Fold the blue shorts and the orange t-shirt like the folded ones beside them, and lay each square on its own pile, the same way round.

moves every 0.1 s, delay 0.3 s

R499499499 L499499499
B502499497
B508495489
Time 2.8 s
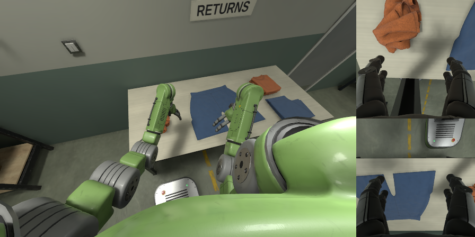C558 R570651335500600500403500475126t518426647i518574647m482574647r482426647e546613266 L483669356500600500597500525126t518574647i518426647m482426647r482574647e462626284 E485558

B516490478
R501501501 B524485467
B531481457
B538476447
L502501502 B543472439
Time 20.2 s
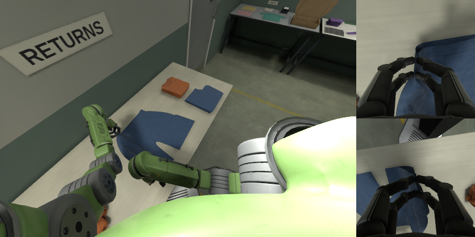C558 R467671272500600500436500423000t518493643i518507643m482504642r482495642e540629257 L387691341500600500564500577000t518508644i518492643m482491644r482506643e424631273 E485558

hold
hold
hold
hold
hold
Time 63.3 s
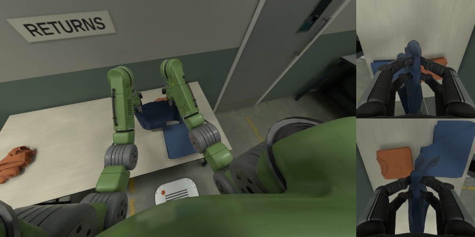C558 R489639368496599514526515404004t518490643i518509643m482510644r482489644e523607294 L440639355496599514474485596005t518512645i518491644m482491644r482510644e445615278 E485558

B500459500
B500465500
B500472500
B500480499
B500488499
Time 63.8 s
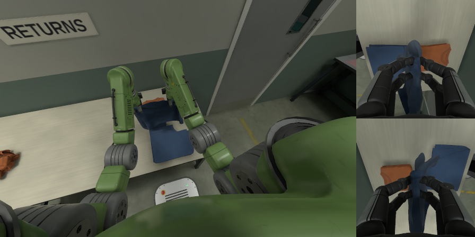C558 R489639367496599514526515404004t518490643i518509643m482510644r482489644e523607294 L440639355496599514474485596005t518512645i518491644m482491644r482510644e444615278 E485558

B500495500
hold
hold
hold
hold
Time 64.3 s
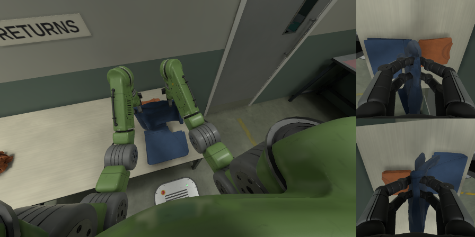C558 R489639367496599514526515404004t518490643i518509643m482510644r482489644e523607294 L440639355496599514474485596005t518512645i518491644m482491644r482510644e444615278 E485558

hold
hold
hold
hold
hold
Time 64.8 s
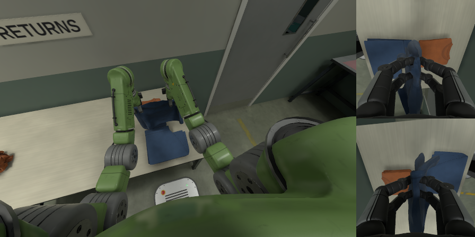C558 R489639368496599514526515404004t518490643i518509643m482510644r482489644e523607294 L440639355496599514474485596005t518512645i518491644m482491644r482510644e445615278 E485558

hold
hold
hold
hold
hold
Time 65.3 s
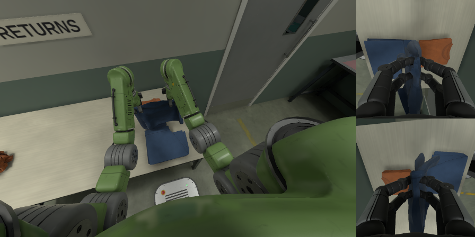C558 R490639368496599514526515404004t518490643i518509643m482510644r482489644e524607295 L440639355496599514474485596005t518512645i518491644m482491644r482510644e446615278 E485558

R498497509502500500500 L498497510501500501500
R496496520503500501500 L496495521503500501500e498494517
R495496526503500501500e496497512 L495495525503500501500e498492518
R496497524503501501500e497495509 L496497524503500501500e498493516
R497496520503501501500 L497497520504501501500
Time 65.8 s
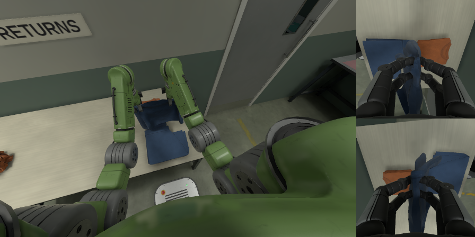C558 R488638372496599516526517405003t518490643i518509643m482510644r482489644e522606298 L439638360495599516475483595005t518512645i518491644m482491644r482510644e445614282 E485558

R498496517504501501500 L498497516504501501500
R498497512504500501500 L498497512504500501500
R499498508504500501500 L499498508504500501500
R499499504504500501500 L499499504
R500500500e500508501 L500500501503500500500r500461473e499499502
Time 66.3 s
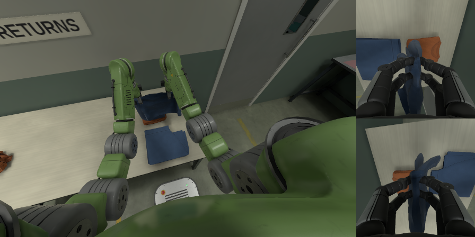C558 R487637383495598521524522405003t518490643i518509643m482510644r482489644e521603303 L438637370494598521476478595005t518512645i518491644m482491644r482510644e445611288 E485558

R501504498502500501500 L500504498
R501508496 L501509495502500501500
R501513495502500500500 L501513494502500501500
R502517493 L501516493
R502519493 L502519493501500500500
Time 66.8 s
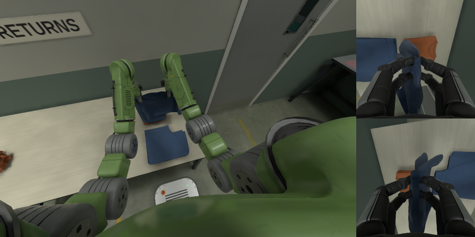C558 R487639384493597525524526406003t518490643i518509643m482510644r482489644e521607303 L437639371493597525476475594005t518512645i518492643m482491644r482510644e445613287 E485558

R502521492501501501500 L502521492502500500500
R502522492502500501500 L502522492
R502523491502500500500 L502522491501500501500
R502521491 L502522491501500501500
R503520491501500500500 L502521490
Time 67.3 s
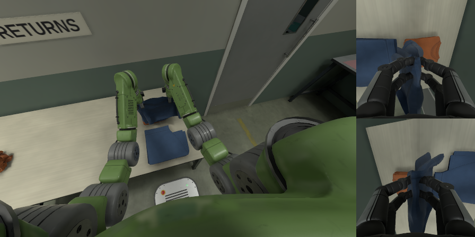C558 R487650381493596527524528407003t518490643i518509643m482510644r482489644e523614298 L438649369493596527476472593005t518512645i518492643m482491644r482510644e445620281 E485558

R502518491502500501500 L502518491502500500500
R502517490 L502517490
R503515489502500501500 L502515490502500501500
R503514489503500500500 L503514488502500501500
R504514488 L503513487502500501500
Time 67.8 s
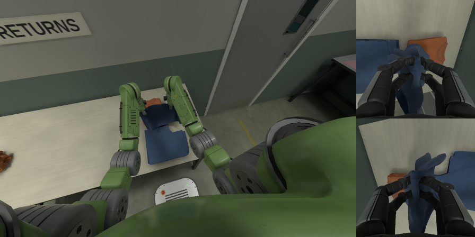C558 R488661377492595529523530407003t518490643i518509643m482510644r482489644e526621291 L439660364493595529476470592004t518512645i518492643m482491644r482510644e446627273 E485558

R504513487502500501500 L503513487502500501500
R503513486502500501500 L503513486502500500500
R503512486502500500500 L504513486502500500500
R502507491 L503508491
hold
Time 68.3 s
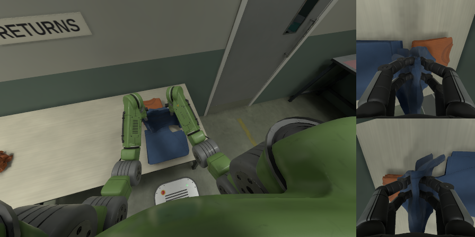C558 R490668371491594532523533409003t518490643i518509643m482509643r482489644e529627284 L441668359491594532476467591004t518512645i518492643m482491644r482510645e447633265 E485558

hold
Li500536475
hold
hold
hold
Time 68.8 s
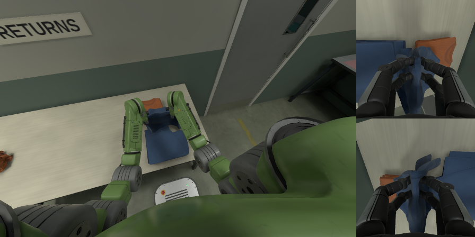C558 R490671369492594533523534409003t518490643i518509643m482509643r482489644e530628281 L441670357492594533476466591004t518512645i518492643m482491644r482510645e447634262 E485558

hold
hold
hold
hold
hold
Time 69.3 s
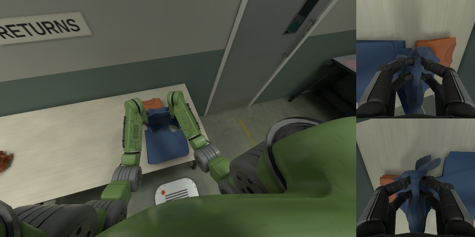C558 R490670369492594533523534409003t518490643i518509643m482509643r482489644e530628281 L441670357492594533476466591004t518512645i518492643m482491644r482510645e447634262 E485558

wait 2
R501504493502500501500 L500504493502500501500
R502509487503500501500 L501509488503500501500
R503511484504500501500 L502512486504500501500
R503511484504500501500 L502511486504501501500
R503511485503501501500 L501512485503501501500
R502511486503501501500 L501511486503500501500
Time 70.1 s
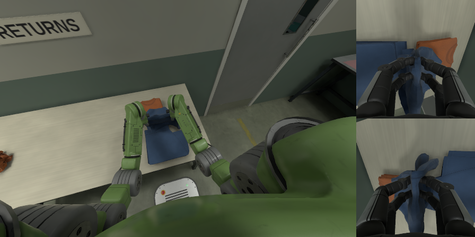C558 R491674365490593536523537410003t518490643i518509643m482509643r482489644e532631276 L442674353491593536477463590004t518512645i518492643m482491644r482510645e447637256 E485558

R503511485503500501500 L502511487503500501500
R504511485504500501500 L503511486504500501500
R504509485504500501500 L503510485504500501500
R504509484504500501500 L503509484504500501500
R504509484504500501500 L504509484504500501500r500461472
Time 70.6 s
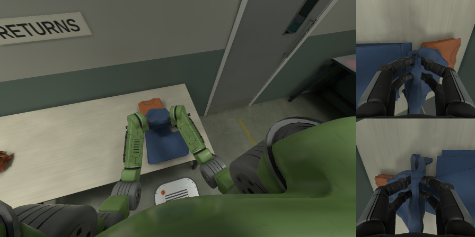C558 R492680358489590541522543412003t518490643i518509643m482509643r482489644e537634266 L442680346490590541478457588004t518512645i518492643m482491644r482510645e448640245 E485558

R504510484504500501500 L504510484504500501500
R504509484504500501500 L504509484504500501500
R504509484504500501500 L504509484504500501500
R505509484504500501500i500464475 L504509484504500501500
R505509483504500501500 L504509483504500501500i500535476
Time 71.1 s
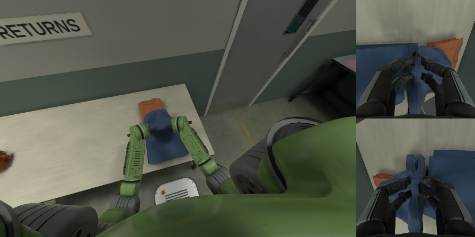C558 R494685350488587547521549415003t518490643i518509643m482509643r482488645e543636256 L444685339488587548479451585004t518512645i518492643m482491644r482510645e447642233 E485558

R504508483504500501500 L504508483504500501500
R504508483504500501500 L504508483504500501500
R505508484504500501500 L504509483504500501500
R505508483504500501500 L504508483504500501500
R505508483504500501500 L504508483504500501500
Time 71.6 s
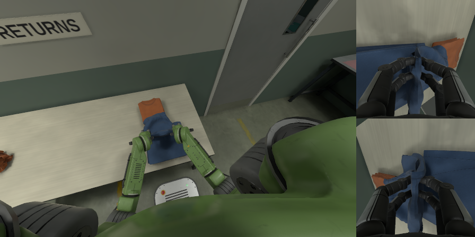C558 R496690342486584553520555419003t518490643i518509643m482509643r482488645e550637247 L446690331487583553480445581004t518512645i518493642m482492644r482510645e446642221 E485558

R504508483504500501500 L504509483503500501500i500534477
R504508484504500501500r500540472 L504508483503500501500
R505508484504500501500 L504508483504500501500
R505508483504500501500 L503509483504500501500
R504508483504500501500 L503508483504500501500
